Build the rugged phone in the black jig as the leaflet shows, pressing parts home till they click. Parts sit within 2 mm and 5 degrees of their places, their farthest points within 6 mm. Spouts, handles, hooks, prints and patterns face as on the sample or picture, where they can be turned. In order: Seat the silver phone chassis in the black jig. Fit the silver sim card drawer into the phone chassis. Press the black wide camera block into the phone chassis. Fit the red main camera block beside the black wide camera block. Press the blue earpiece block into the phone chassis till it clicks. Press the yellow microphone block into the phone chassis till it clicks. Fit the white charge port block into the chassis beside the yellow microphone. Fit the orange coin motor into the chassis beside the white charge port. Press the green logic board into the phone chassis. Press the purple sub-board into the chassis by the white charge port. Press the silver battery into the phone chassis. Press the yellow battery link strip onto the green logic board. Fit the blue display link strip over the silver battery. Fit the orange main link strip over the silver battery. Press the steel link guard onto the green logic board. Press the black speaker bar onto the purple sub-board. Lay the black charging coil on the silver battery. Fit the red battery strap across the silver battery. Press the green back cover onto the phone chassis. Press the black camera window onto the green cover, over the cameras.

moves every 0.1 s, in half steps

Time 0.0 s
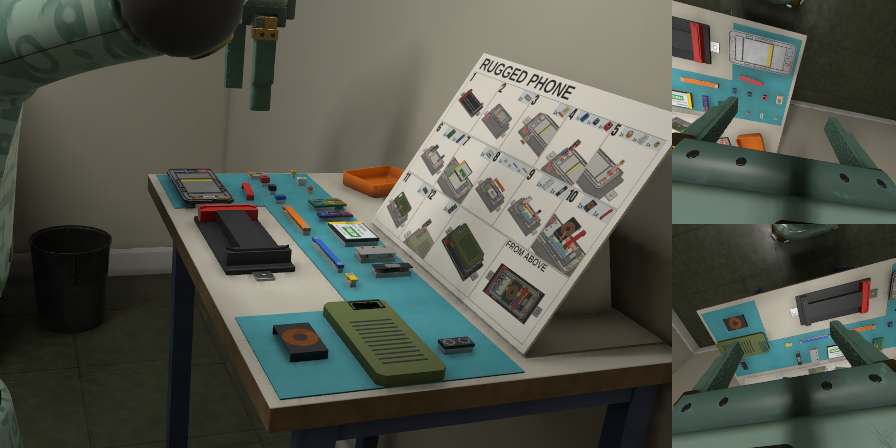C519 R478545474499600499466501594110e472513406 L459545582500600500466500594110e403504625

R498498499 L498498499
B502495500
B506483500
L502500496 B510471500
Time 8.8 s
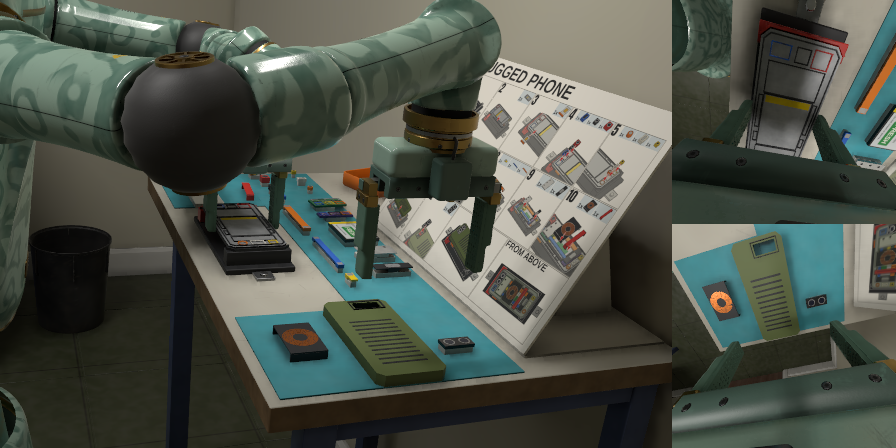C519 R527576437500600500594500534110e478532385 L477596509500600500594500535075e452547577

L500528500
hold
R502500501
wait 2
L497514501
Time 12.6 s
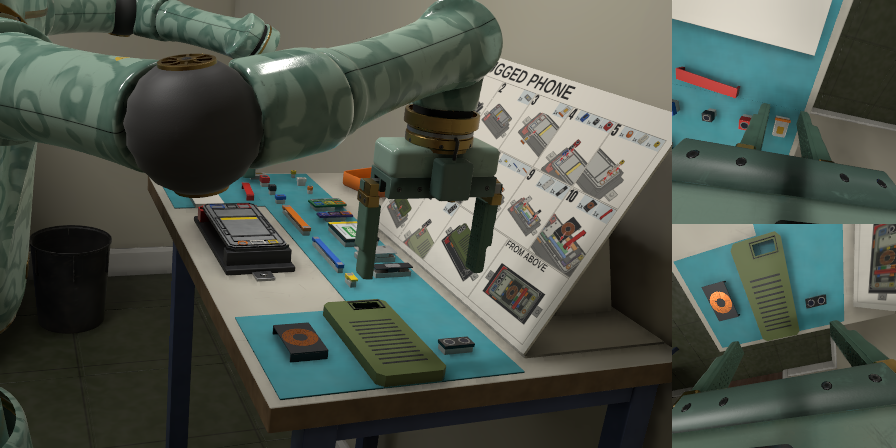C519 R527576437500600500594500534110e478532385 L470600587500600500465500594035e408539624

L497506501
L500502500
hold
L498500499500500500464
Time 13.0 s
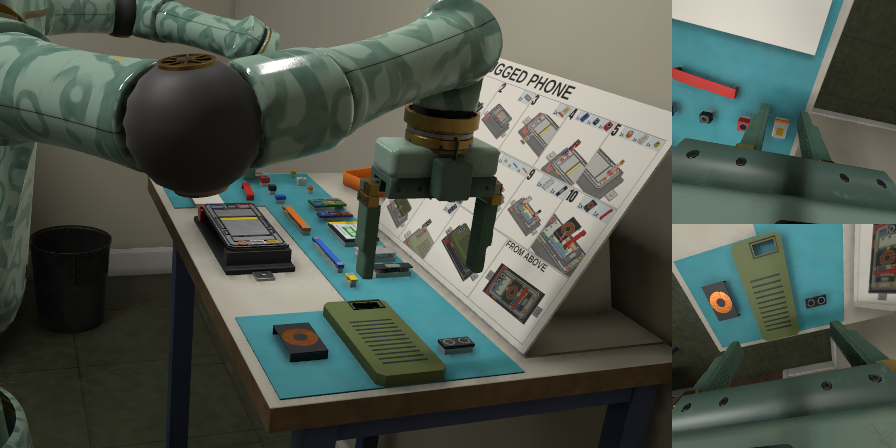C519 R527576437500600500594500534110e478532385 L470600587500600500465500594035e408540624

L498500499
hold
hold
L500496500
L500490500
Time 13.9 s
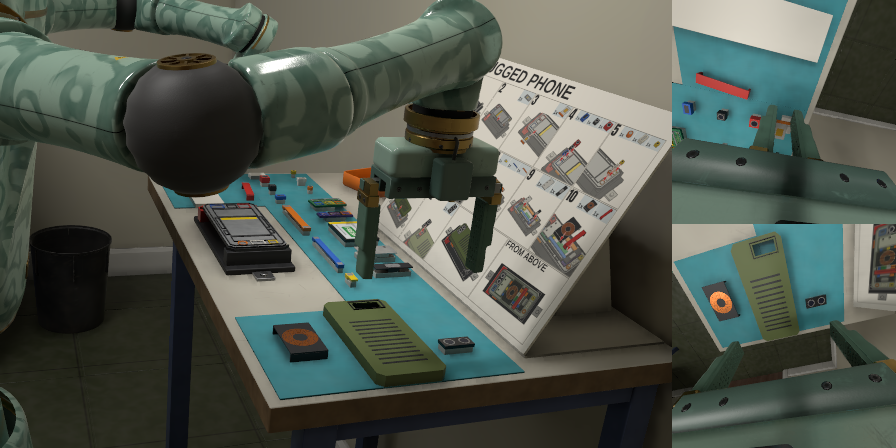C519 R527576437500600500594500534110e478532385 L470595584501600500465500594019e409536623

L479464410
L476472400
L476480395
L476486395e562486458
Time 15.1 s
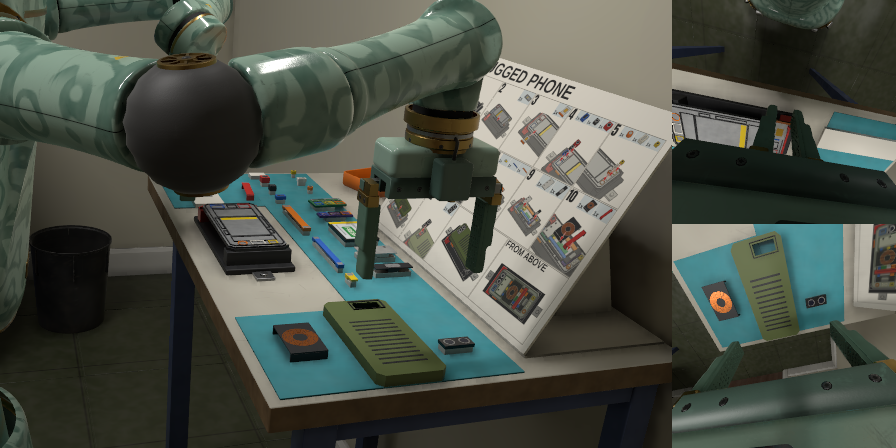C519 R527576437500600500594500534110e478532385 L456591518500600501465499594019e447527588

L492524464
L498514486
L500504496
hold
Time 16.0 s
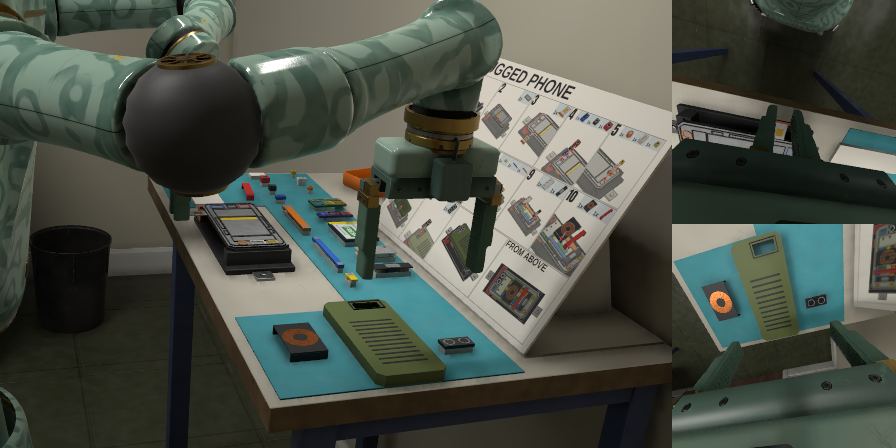C519 R527576437500600500594500534110e478532385 L456595513501600500464500593019e449529584

L503502503
L501502503
L502502501
hold
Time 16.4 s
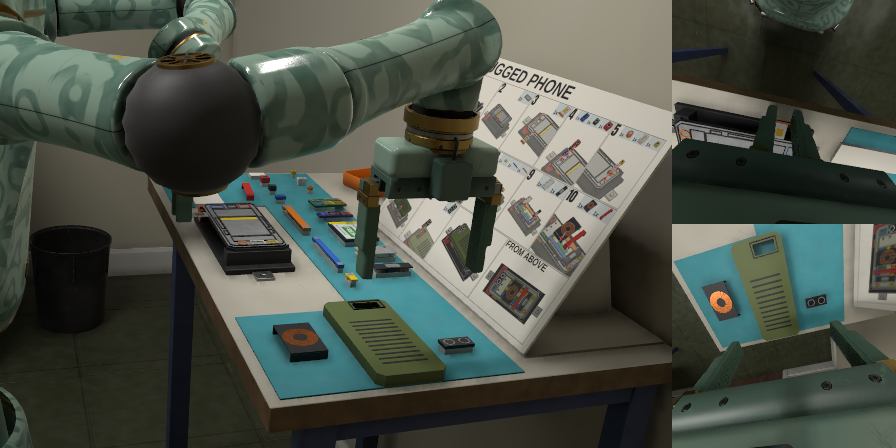C519 R527576437500600500594500534110e478532385 L456596513501600500464500593019e449530584

L502502501
L502500501
L504498502
L505498502
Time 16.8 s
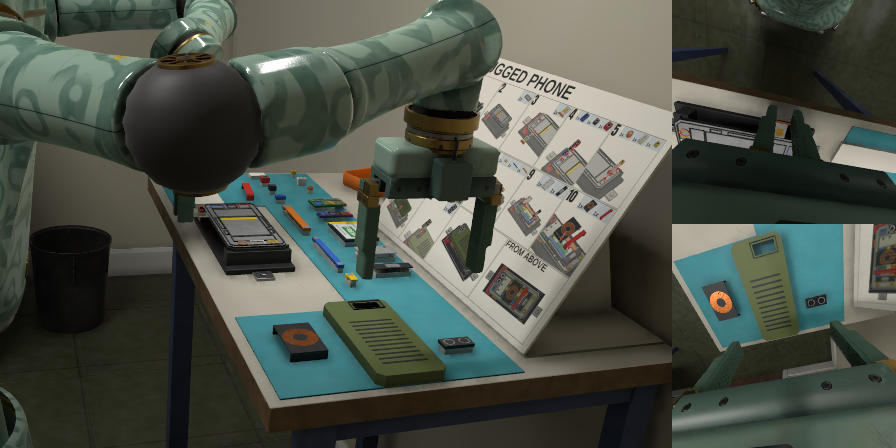C519 R527576437500600500594500534110e478532385 L457596514501600500464500593019e449530585

L505498502
L504498502
hold
hold
L507498503
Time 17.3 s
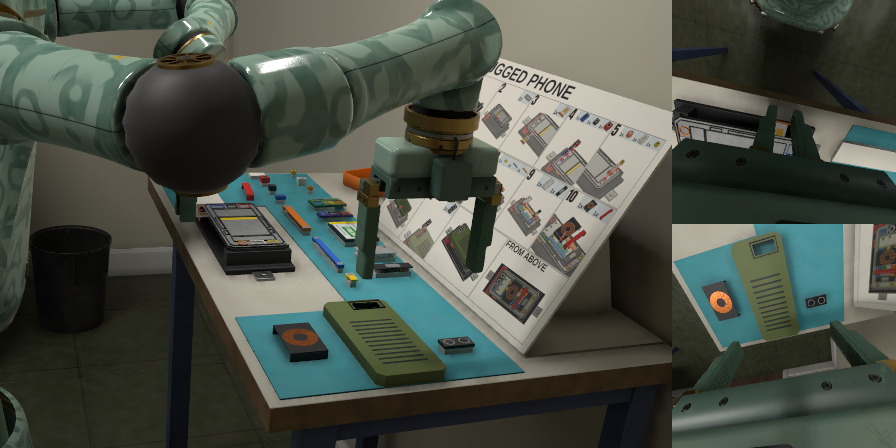C519 R527576437500600500594500534110e478532385 L457595514501600500464500593019e449530585

L515498506
L518498508
L518498508
L518498508
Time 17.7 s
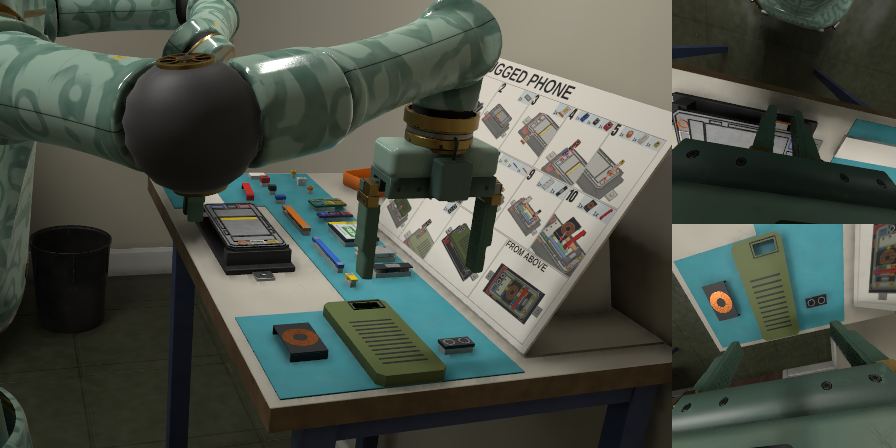C519 R527576437500600500594500534110e478532385 L460595515500600500464500593019e449530586

L517498505
L515498506
L511498505
L511498505
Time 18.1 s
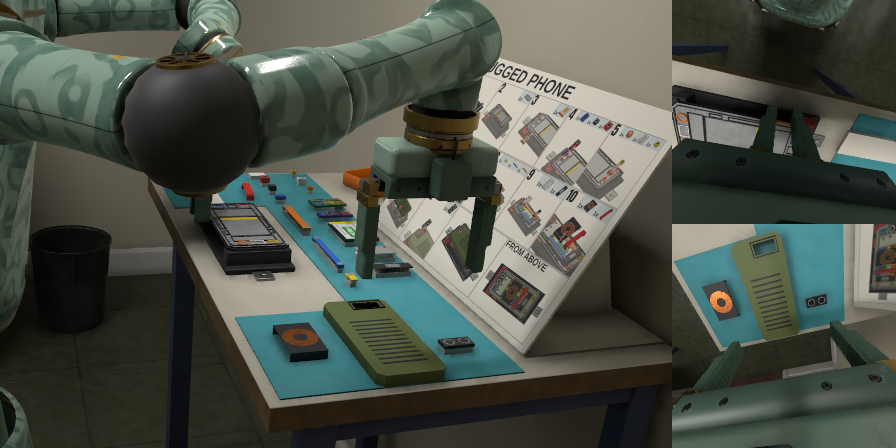C519 R527576437500600500594500534110e478532385 L462595516500600500464500593019e449531586

hold
hold
L505498502
L502498501502500496510
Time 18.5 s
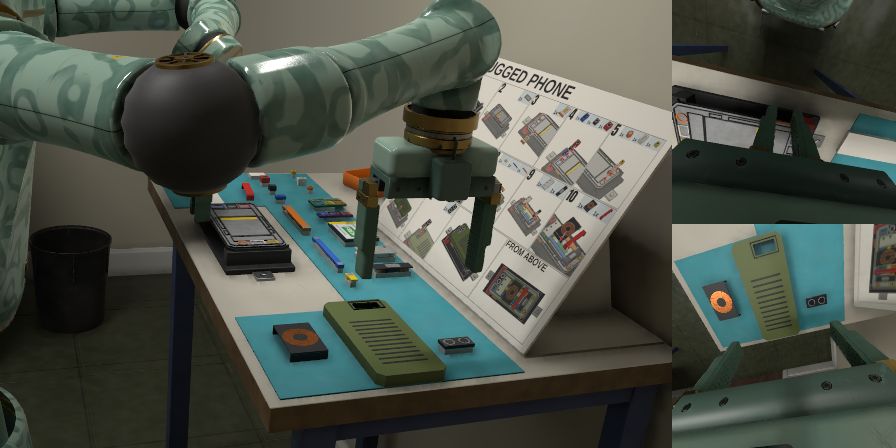C519 R527576437500600500594500534110e478532385 L462595516500600500464500593019e449531586

L502498501502500496507
hold
hold
L500498500
L496488498
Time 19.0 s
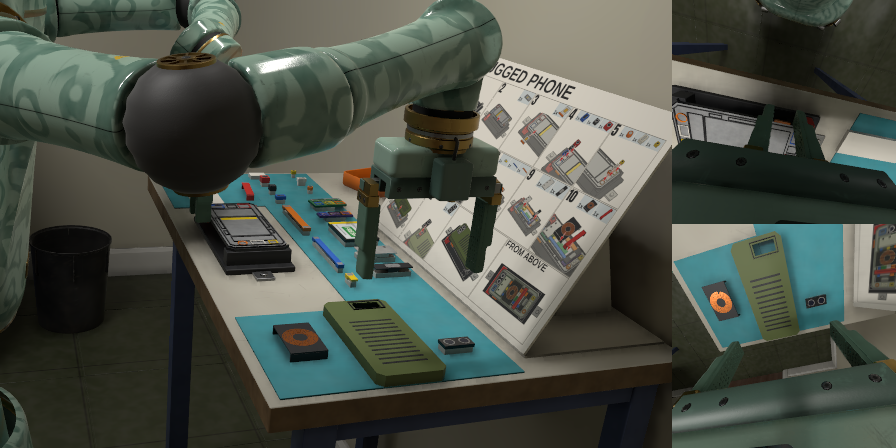C519 R527576437500600500594500534110e478532385 L462595516501600501464500593026e449530586

L495476502
L501472518
L513476539
L525482561e471504551
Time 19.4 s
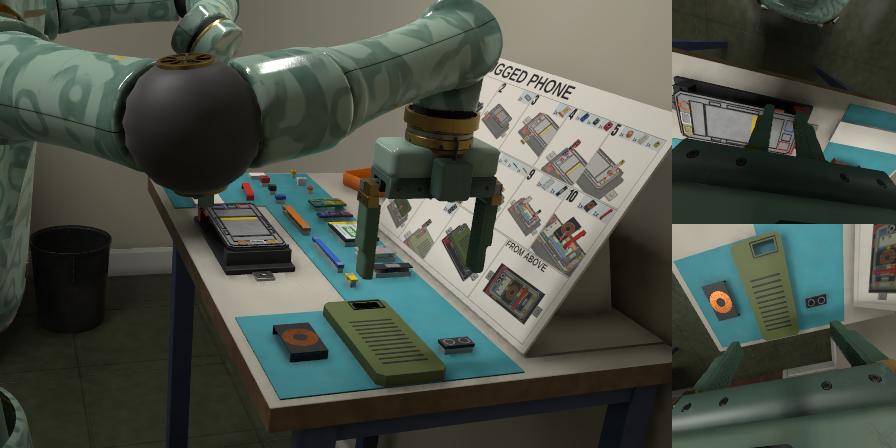C519 R527576437500600500594500534110e478532385 L462591518502600501464500593026e446527589

L532488575
L534494583
L535496583
L535498583
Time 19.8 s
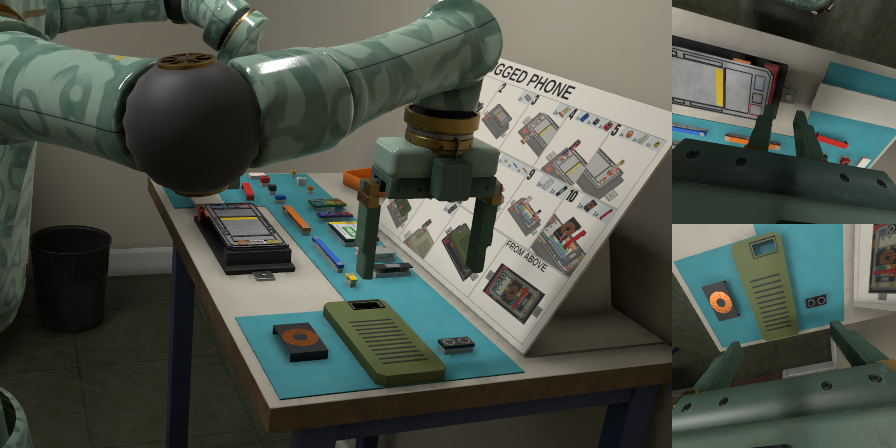C519 R527576437500600500594500534110e478532385 L470589537501600500464500593026e438529602

L535502583
L535506583499500502500
L535508583
L534512581
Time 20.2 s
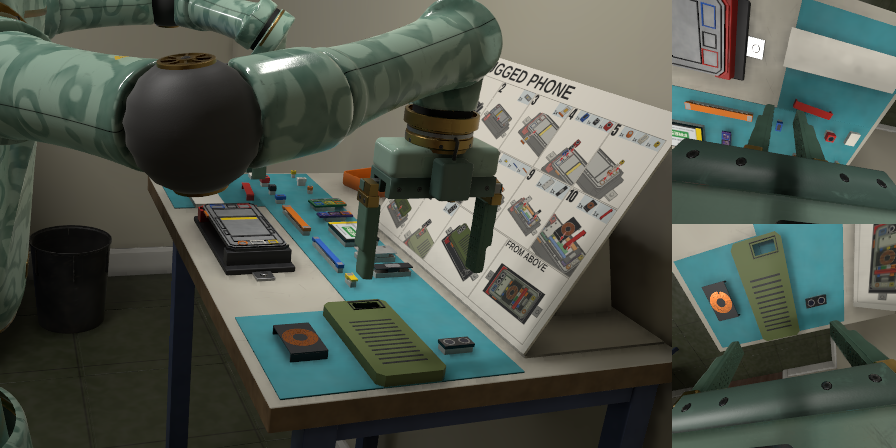C519 R527576437500600500594500534110e478532385 L478590555500600500465500593026e430532610

L530516575503500499500
L520516553e486524511
L510514531
L505508513
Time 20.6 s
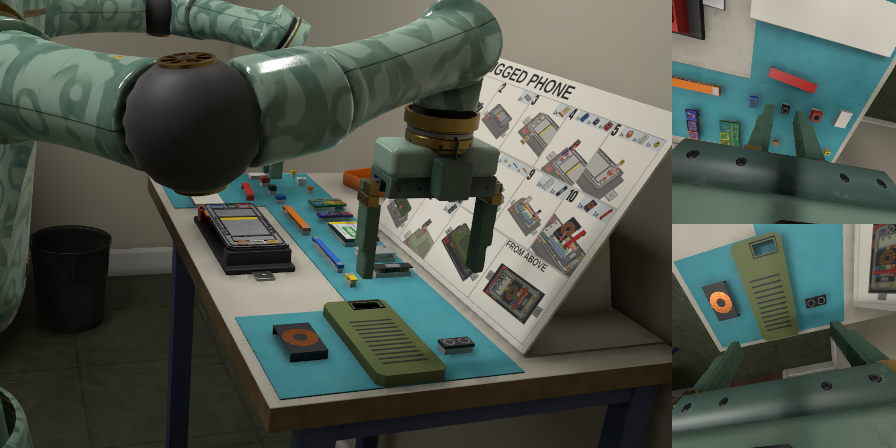C519 R527576437500600500594500534110e478532385 L483594567500600500465500594026e427537613

hold
hold
hold
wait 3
L501498498
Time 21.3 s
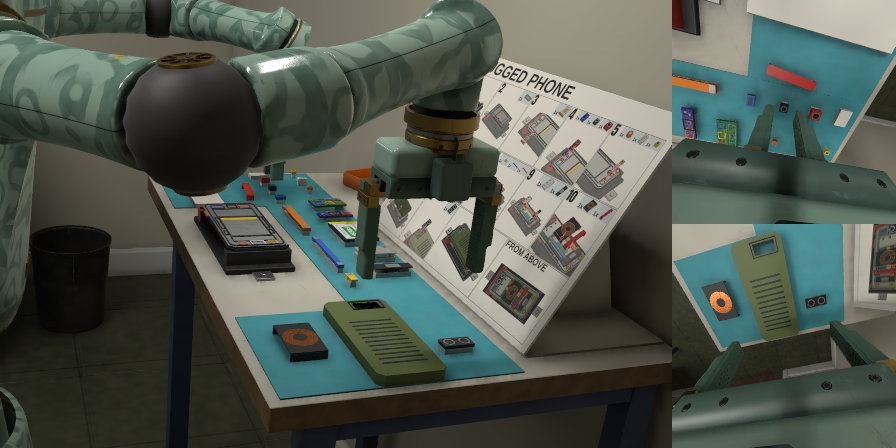C519 R527576437500600500594500534110e478532385 L483594568500600501465499594026e427537613

hold
hold
hold
L498508499
L497518501
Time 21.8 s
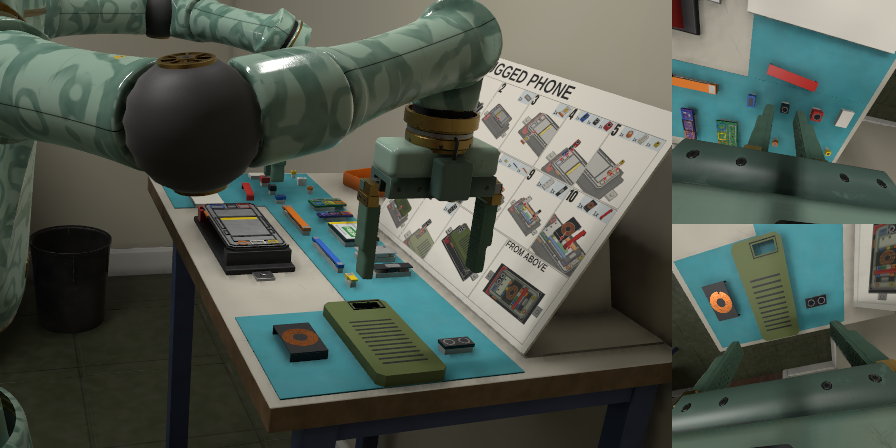C519 R527576437500600500594500534110e478532385 L484595567500600501465499593026e427537613

L497520501
L498516499
L500510500
L500506500
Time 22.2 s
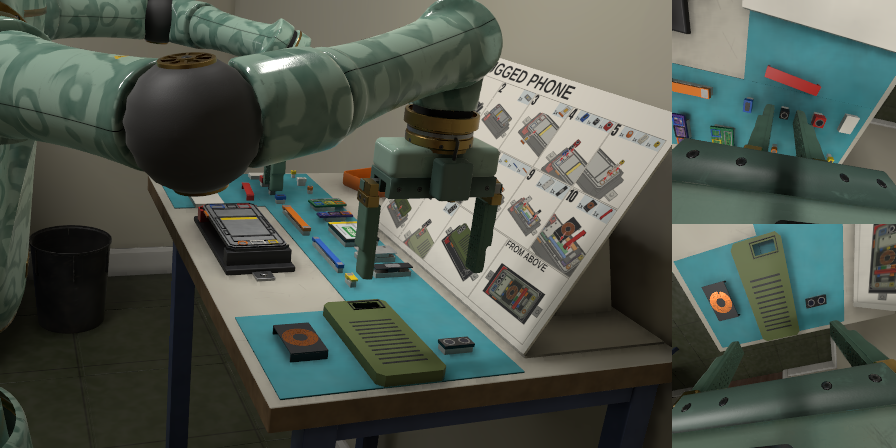C519 R527576437500600500594500534110e478532385 L484598568500600501465499594026e427540613

hold
L498500499
L498500499500500500474
hold
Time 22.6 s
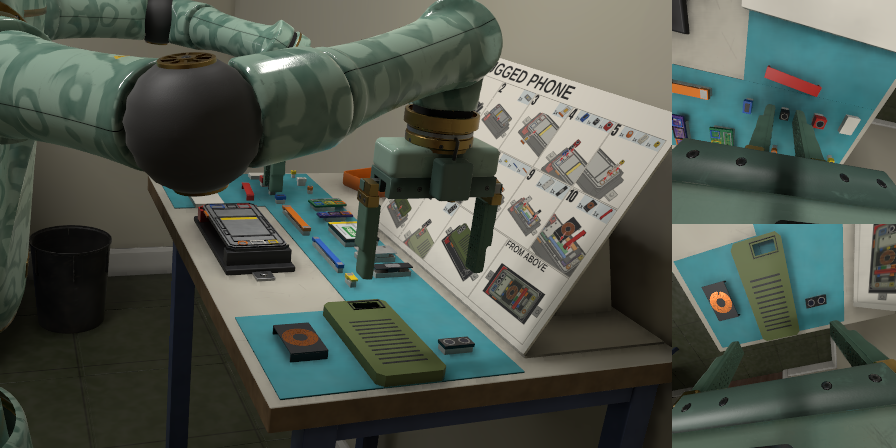C519 R527576437500600500594500534110e478532385 L483599568500600501465499594010e427540613

hold
hold
L498496499
L498490499
L499480497
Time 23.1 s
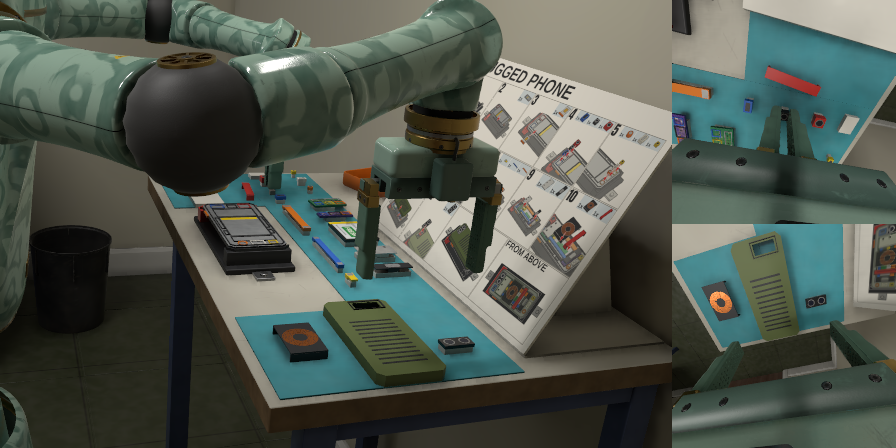C519 R527576437500600500594500534110e478532385 L483598567500600501465499594010e427539613

L497468488
L491460472
L483460449
L479466429
